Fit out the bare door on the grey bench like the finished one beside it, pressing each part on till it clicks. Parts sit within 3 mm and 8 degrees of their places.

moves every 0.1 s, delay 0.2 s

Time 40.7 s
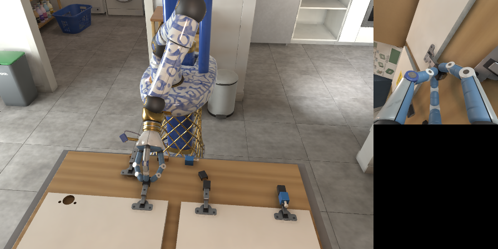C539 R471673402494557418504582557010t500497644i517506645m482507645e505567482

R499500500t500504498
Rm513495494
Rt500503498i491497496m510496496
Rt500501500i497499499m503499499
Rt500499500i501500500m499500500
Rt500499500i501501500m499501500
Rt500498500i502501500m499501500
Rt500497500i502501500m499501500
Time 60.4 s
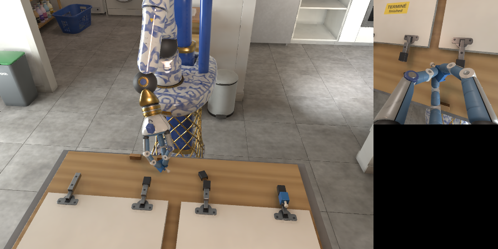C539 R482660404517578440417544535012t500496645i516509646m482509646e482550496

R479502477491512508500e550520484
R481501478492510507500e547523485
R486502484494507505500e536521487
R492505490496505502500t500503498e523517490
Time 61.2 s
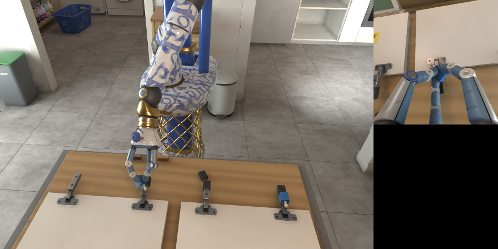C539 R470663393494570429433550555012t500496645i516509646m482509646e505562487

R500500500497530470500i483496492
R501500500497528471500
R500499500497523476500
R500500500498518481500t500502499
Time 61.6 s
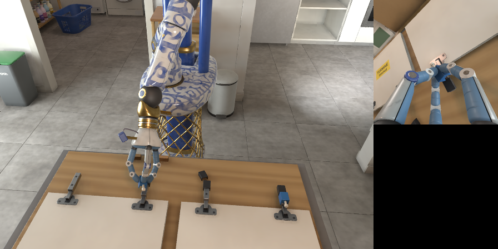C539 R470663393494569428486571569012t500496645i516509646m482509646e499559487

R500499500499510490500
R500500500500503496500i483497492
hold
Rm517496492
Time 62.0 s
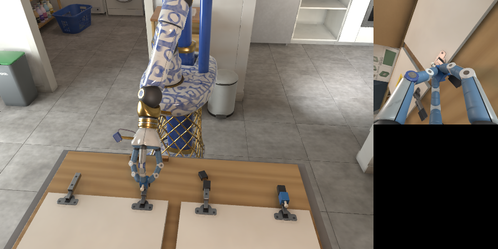C539 R470663393494569428504572569012t500496645i516509646m482509646e496558488

hold
hold
R499501500498500500500t500501499m517497492
R499503499496499500500
R499505499495499500500
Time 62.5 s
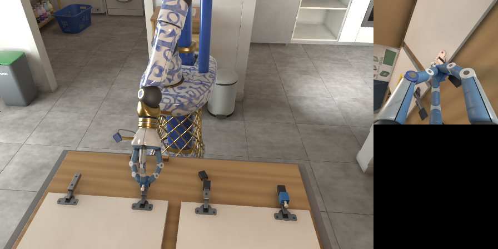C539 R470663393494569428504573569012t500496645i516509646m482510646e496559487

R498506499495499500500
R499506499496500500500
R499506499497500500500
R499506500498500500500
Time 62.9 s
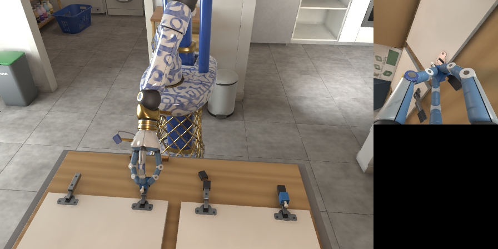C539 R470665392496564424503577564012t500496645i516509646m482510646e500562485

R500506500
R500505500
R500505500
R500505500
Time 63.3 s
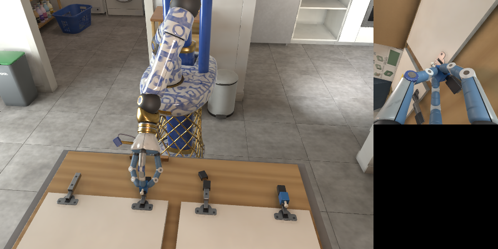C539 R470668392496563422504578563012t500496645i516509646m482510646e502565483

R500504500
R500502500
hold
hold
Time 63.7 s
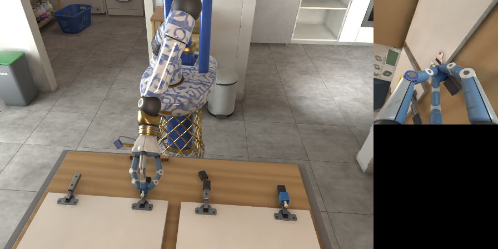C539 R470670392496563422504578563012t500496645i516509646m482510646e502566482

R500504501
R500508502
R500512502
R500515502
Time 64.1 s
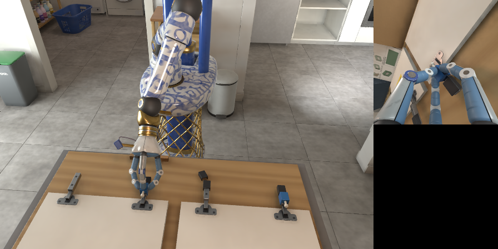C539 R470671392496562422504578562012t500493646i516506646m482507645e503567481

R500516503t500510495i487496494m513496495
R499517502
hold
R499515501503500501500
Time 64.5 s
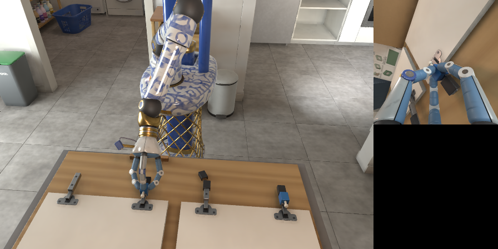C539 R470672393496560420504580560014t500489647i516502645m482503645e504569480

R499510500
R499506499
R499502498
R499499498
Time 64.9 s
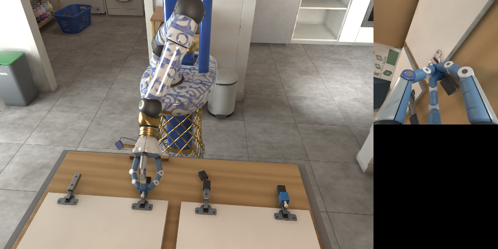C539 R470671393496561421503579561013t500491646i516503645m482504645e504568481

R499499498
R499499499i486495493m514496493
R499499499t500508496m514494493
hold
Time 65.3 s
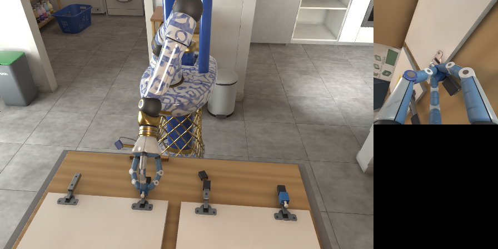C539 R470671392495562422503578562012t500494645i516506646m482507646e503567481

hold
Rt500503499i493496497m507497497
Rt500499500i500499500m501500500
Ri501500500m499500500
Rt500498500i501501500m499501500
Rt500498500i502501500m499501500
Rt500497500i502502500m498501500
Rt500486501i507505500m493506500
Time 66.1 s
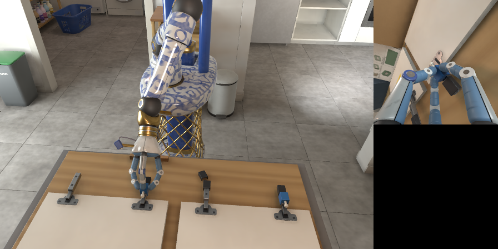C539 R470670392495563422503578563016t500492645i518507646m479508646e503567481

Rt500483501i508506500m491509500
Ri505505500m494506500
Rt500493500i501502500m499502500
Ri498500500m503499500
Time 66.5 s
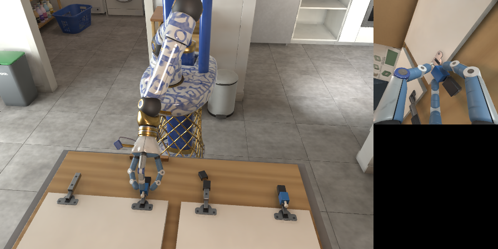C539 R470670392495563422503578563040t500475646i525513646m472515646e503567481

Rm504498500
Rm504498500
hold
hold
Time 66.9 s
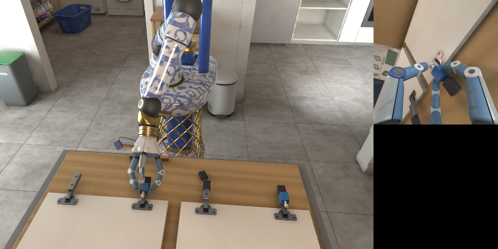C539 R470670392495563422503578563038t500474646i523513646m475514646e503567481

R500491500t500496500i503502500m498502500
R502482501500499500500t500494500i505504500m495503500
R511474506501497500500
R522471512503494500500t500497500
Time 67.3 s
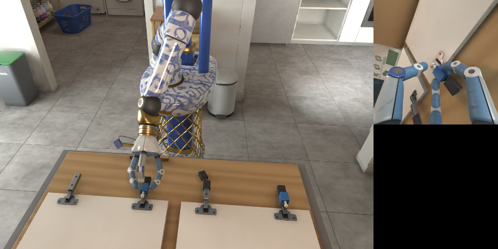C539 R470667392496563422503578563042t500470646i525514646m475515646e502564484

R533477518504492501500
R541487521504490501500
R546495522504489501500
R546499523504489500500
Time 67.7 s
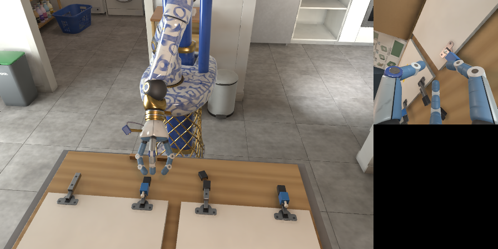C539 R483658399503566425495575566049t500468646i528517646m472516646e501554495

R545501523504489500500
R545503523504488500500
R544509522503488500500
R539517520503489500500
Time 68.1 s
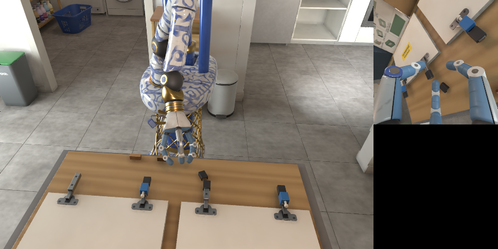C539 R505658410516570431482571568049t500468646i528517646m472516646e503550503

R527525513503491500500
R514529507502494500500
R505525503501496500500
R501517501
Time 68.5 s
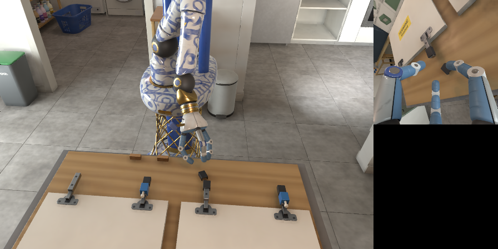C539 R515669416523572435474569568049t500468646i528517646m472516646e509554501

R499509500
hold
hold
hold
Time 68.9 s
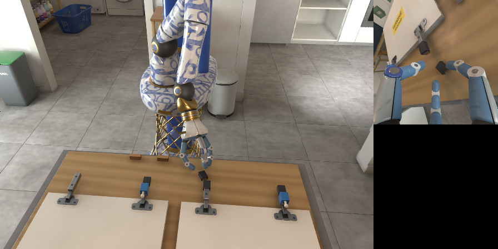C539 R515672416524573435473569567049t500468646i528517646m472516646e511557497

hold
R501506497t500504500i497497500m504498500
R502513495
R502515494500499499500t500504500i497498500m504498500
R501513496t500504500i496498500m504498500
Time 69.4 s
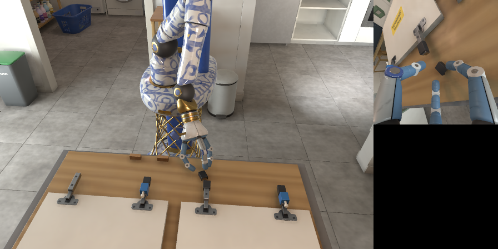C539 R515675415524573436473569567043t500470646i526515646m474515646e513559495

R501509498t500504500m504498500
R501505499t500504500i496498500m504498500
Rt500504500i496498500m504498500
R500501500t500504500i496498500m504498500
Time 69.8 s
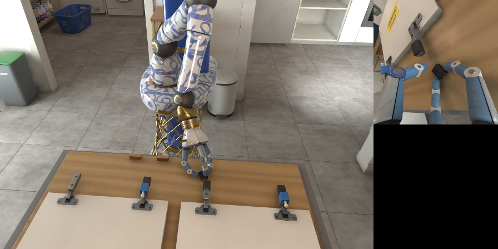C539 R516679413525572436473569567033t500476646i522512646m479512646e515563492

Rt500504500i496498500m504498500
Rt500504500i496498500m504497500
Rt500504500i501500500m500499500
Rt500504500i501501500m500501500
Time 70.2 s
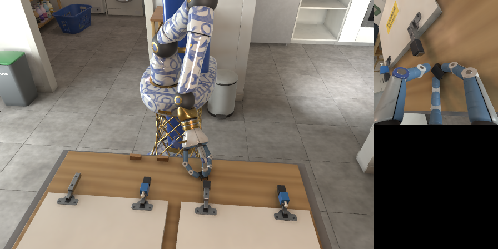C539 R516679413525572436473569567025t500480646i519511647m482510647e515563492

Rt500504501m500501500
Rt500504500
Rt500505500
Rt500505500
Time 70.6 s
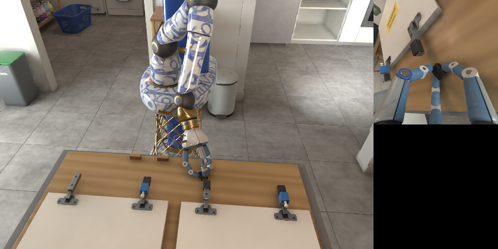C539 R516679413525572436473569567023t500486647i520511647m481511647e515563492

Rt500505500
Rt500505500
Rt500505500
Rt500501499i498499499m503499499
